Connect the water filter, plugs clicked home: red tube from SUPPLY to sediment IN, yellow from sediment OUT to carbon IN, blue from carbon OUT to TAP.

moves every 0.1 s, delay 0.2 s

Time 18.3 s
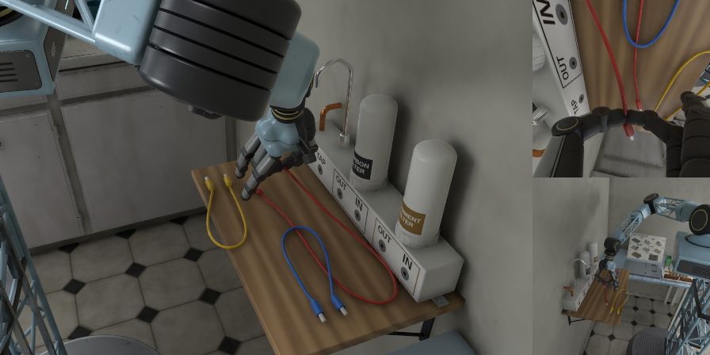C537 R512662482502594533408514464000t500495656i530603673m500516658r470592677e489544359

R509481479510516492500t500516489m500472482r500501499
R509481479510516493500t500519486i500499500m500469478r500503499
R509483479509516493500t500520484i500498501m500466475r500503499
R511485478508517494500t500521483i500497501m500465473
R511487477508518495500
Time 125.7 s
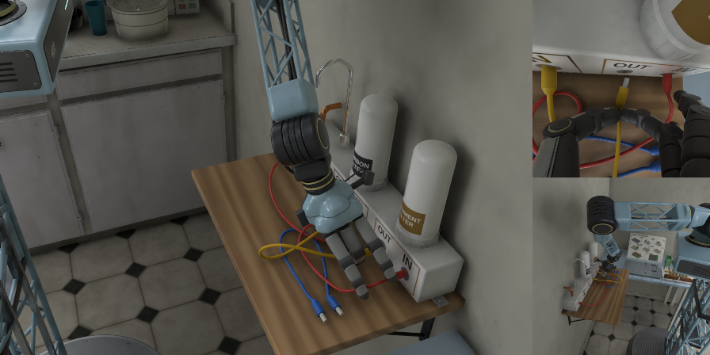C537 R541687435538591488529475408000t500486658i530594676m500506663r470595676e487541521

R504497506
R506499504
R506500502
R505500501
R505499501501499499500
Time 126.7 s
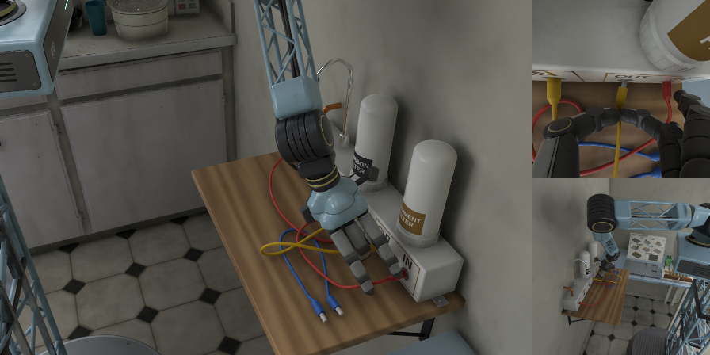C537 R544686437541591490528477407000t500486658i530594676m500506663r470596676e488540521

R502499497502499497500
R501499498t500522484i500501500m500463466
R501500499501500499500t500522485m500464468r500501500
Rt500521485i500502499m500465468r500502499
Rt500522485i500502499
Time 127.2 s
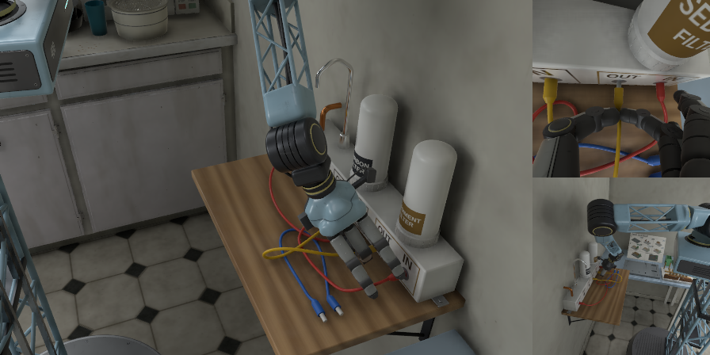C537 R545685435547588494528479406000t500486658i530595676m500506663r470595676e488544520

Rm500464467
Rt500523484m500463466
R502500501m500463465
R505500501t500523483m500462464
R508500502i500499500r500499501
R509500503t500522485m500464467
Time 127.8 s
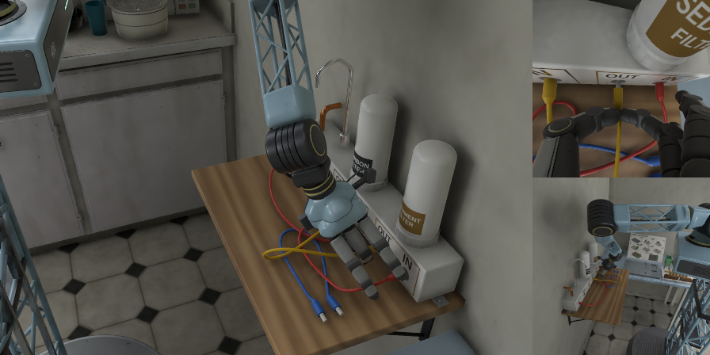C537 R545685435547588494528479406000t500486658i530597675m500506663r470597675e489544520

R509500503t500520487i500501500m500467471r500501500
R511500504t500518488i500503499m500469474r500502499
R513500505t500516490i500505498m500472478r500504498
R515500506t500514492i500505497m500475481r500506497
R515500506t500511494i500506497m500478485r500507496
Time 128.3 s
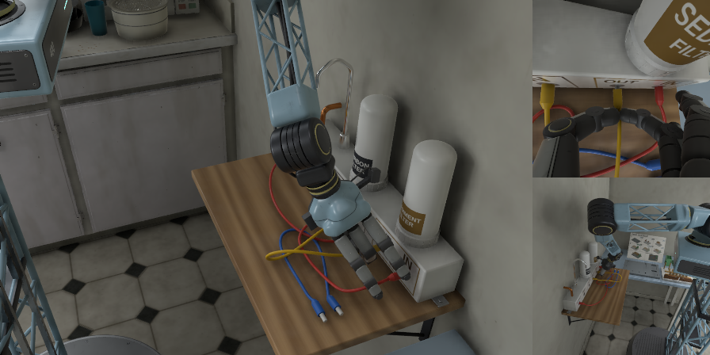C537 R547685435547588494528479406000t500486658i530598675m500506663r470597675e489543519

R514500506t500509495i500507496m500482487r500507496
Rt500507497i500507496m500485491r500507496
Rt500505498i500507496m500489493r500507496
R507501503t500505499i500507496m500490494r500507496
R503502501t500504499i500506496m500491495r500506496
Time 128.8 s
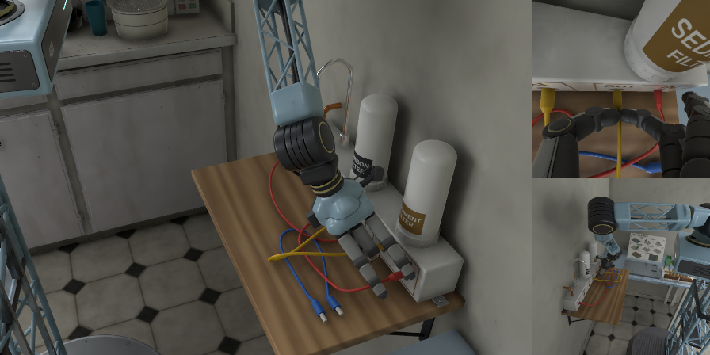C537 R549684436547588494528479406000t500485657i530607670m500507662r470607670e489542519

R498502500i500504497m500490495r500505497
R495502498t500505499i500503497m500489494
R495502498t500506498i500501499m500488493
R496502498r500503497
Rt500507497m500487492
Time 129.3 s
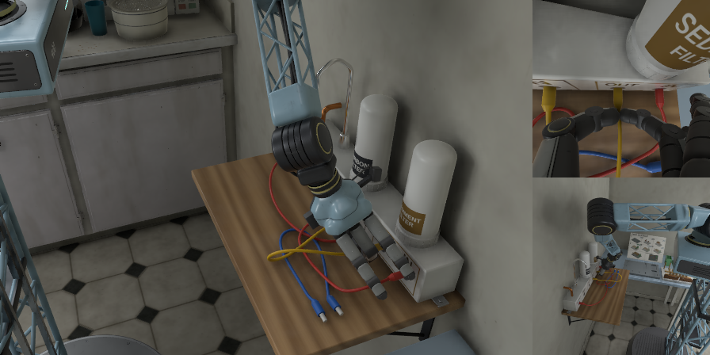C537 R547684435547588495528479406000t500485658i530615665m500506662r470616664e489543520

Ri500499501m500486491r500502498
Rt500507496m500485490
Rt500508496
Ri500499501m500484489
Rr500505496
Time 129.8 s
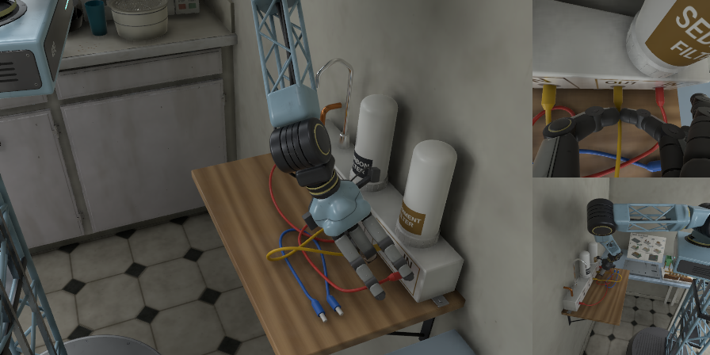C537 R547685435547588495528479406000t500486658i530615665m500507663r470614666e489543520

R499501499t500504497i500502498m500491492
R500501500t500498499i500507494m500504496r500509493
R500501500t500493500i500510492m500512497r500509492
R499499500t500492501i500509493m500514499r500509492
R497489499500502500500t500493501m500513500r500505496
R494477498500504501500t500500501m500502500r500505496
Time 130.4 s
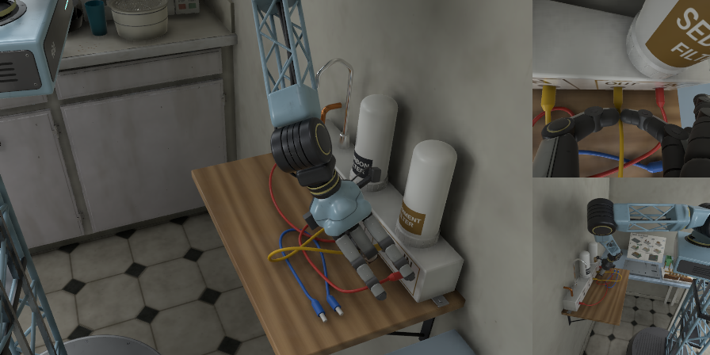C537 R547685435547588495528479406003t500484657i530620661m500510659r470619662e489543519

R491466497501508501500t500499500m500501500r500504496
R489463498502511500500t500496500m500503500r500502498
R489469500504514498500r500502498
R489480504506516496500
R490488505508517495500
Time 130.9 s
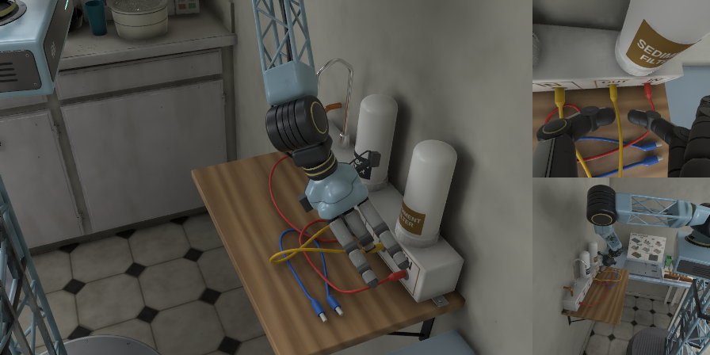C537 R544673435546588491519481404019t500478658i530625657m500520660r470622659e488530520

R491490506508517494500
R491490505508518494500
R490490506508518494500r500503497e489494510
R490490506509518494500e482502521
R490490507508517494500e476510527
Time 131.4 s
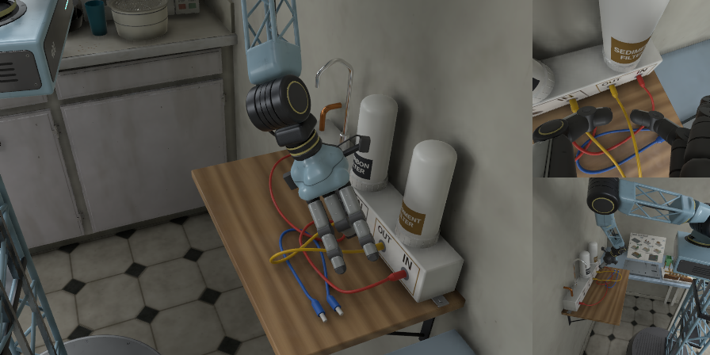C537 R539665437551585487488492401026t500475658i530625657m500524660r470622659e486519521

R491490507508517494500e473513529
R491491507508517494500e468518533
R490492506508518495500e467520531
R490493508508518495500e469517526
R491494507509518496500e475508520
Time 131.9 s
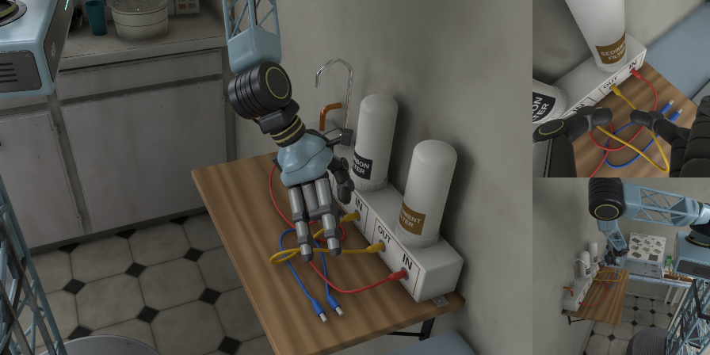C537 R535660440555582483459509409026t500474658i530625657m500524660r470622659e474523533

R491496506509518497500e481501514
R492496505509518497500e488491508
R491497506509518498500e492486504
R491498505509518499500e493488503
R491499505509518500500e492489504
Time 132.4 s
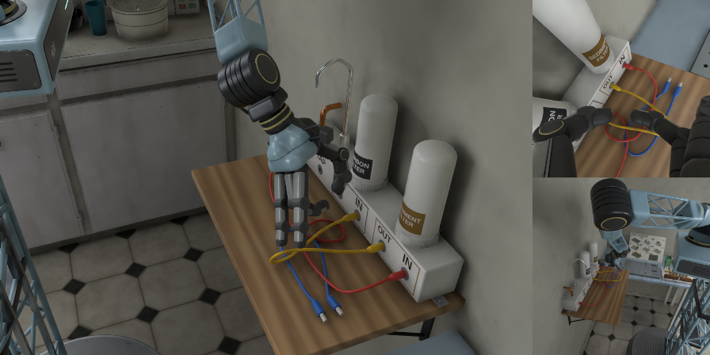C537 R530657443554581477434525429026t500474658i530625657m500524660r470622659e463525542

R492500506509518500500e494490502
R492501506510518500500e497490500
R492502505510517501500e500489498
R492503504510517502500e503487496
R492504505511517502500e507487492
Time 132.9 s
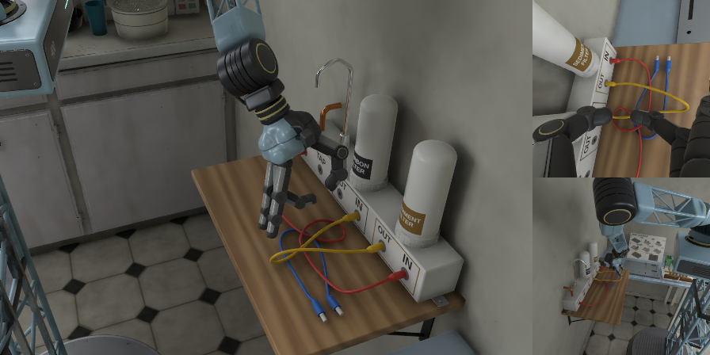C537 R525657446548584474416535458026t500474658i530625657m500524660r470622659e460520543

R492504504511518502500e510486489
R493506504511517503500e518478482
R494506504511517503500
R494507503511517503500
R493507502512517503500
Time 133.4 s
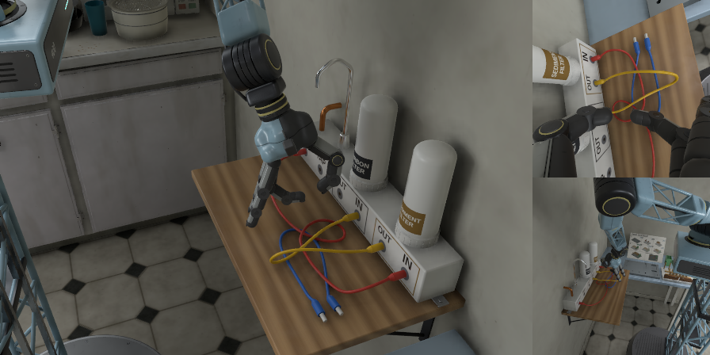C537 R521659448539589476408538492026t500474658i530625657m500524660r470622659e464513539

R493507503512516504500
R493508502512516504500
R493509502512516504500
R492509502512516504500
R493508503513516504500
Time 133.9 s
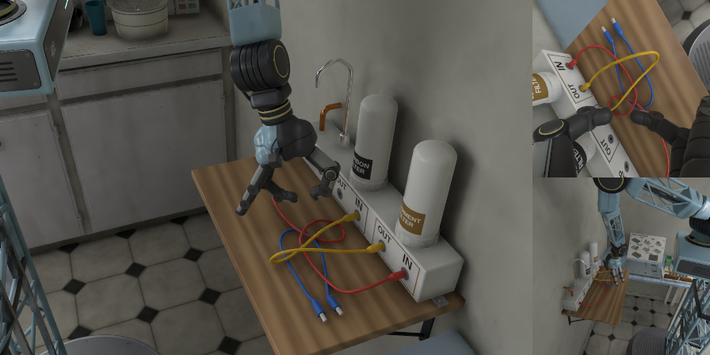C537 R517663451529595484409532526026t500474658i530625657m500524660r470622659e479499521

R493509503513516505500
R493509502513516505500
R492509502512516504500
R492509503512516504500
R492510504513516504500
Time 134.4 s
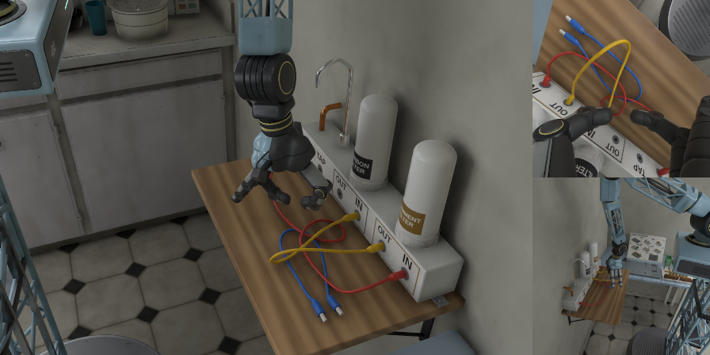C537 R513667453520598497419518556026t500474658i530625657m500524660r470622659e493492498

R492510502513516504500
R492512501512515503500
R494518501509512502500
R496524502506509501500
R499526501503506500500
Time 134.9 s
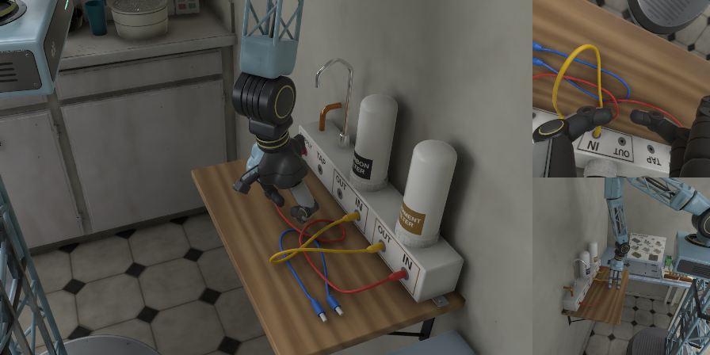C537 R510672455516598512438500578026t500474658i530625657m500524660r470622659e503492476

R500523500
R500514499500501500500
R500506500500501500500
hold
hold
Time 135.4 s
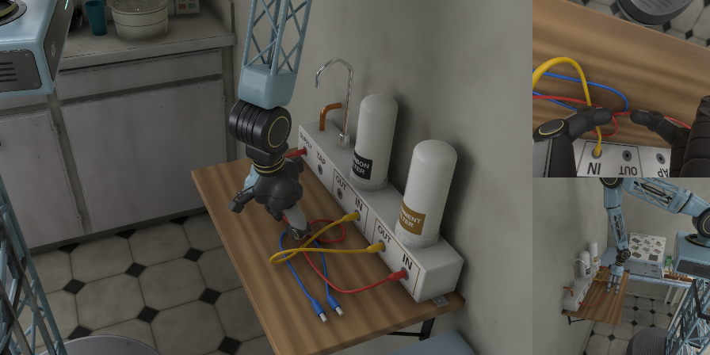C537 R509683456516597516446495584026t500474658i530625657m500524660r470622659e508503472

hold
R499507503
R498514506
R498519508
R499517506
R500515503
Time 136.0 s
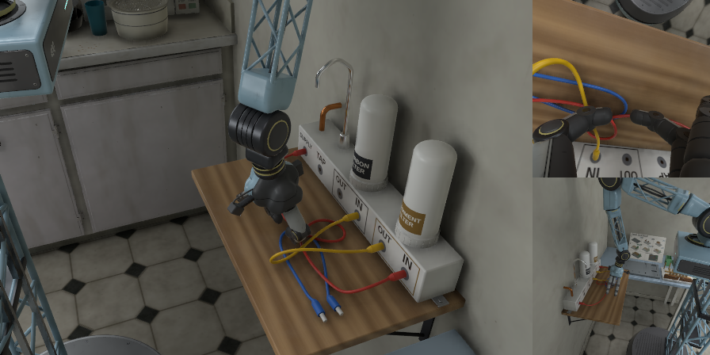C537 R509686457517597516447495584026t500474658i530625657m500524660r470622659e509506474

R500513500
R500508500
R499506500500499500500t500500502m500499501r500503497
Rt500503502m500496501
hold
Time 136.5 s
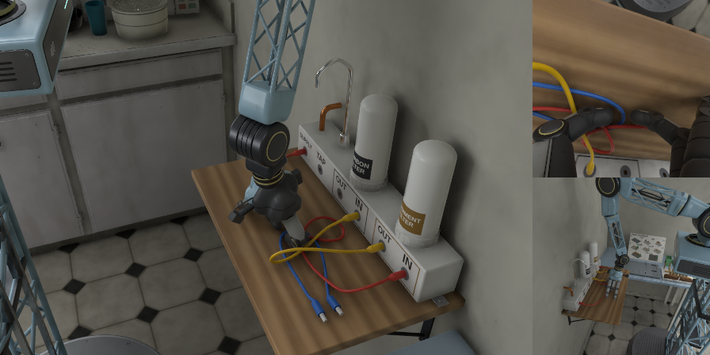C537 R509692458517597515447496585025t500475656i530625657m500524659r470622659e510512476

Rm500496501r500503497
Rt500502502m500496501
Rt500502502m500496501
Rm500496501
R498506502t500503502m500496501
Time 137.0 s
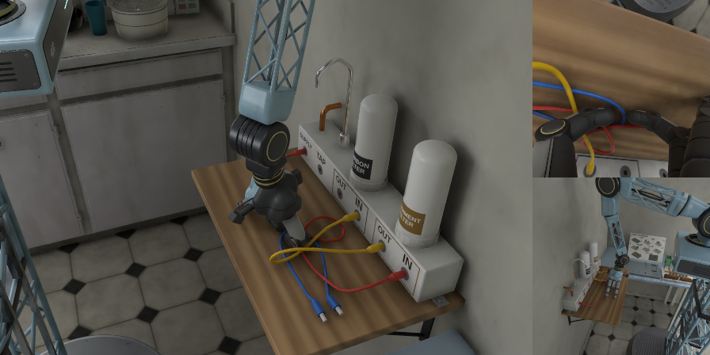C537 R509692458517597515446496584019t500478656i530625657m500519659r470621660e510512476

Rm500496501
Rm500496501
Rt500503502m500496501
Rt500503501m500496500
Rt500503501m500496500
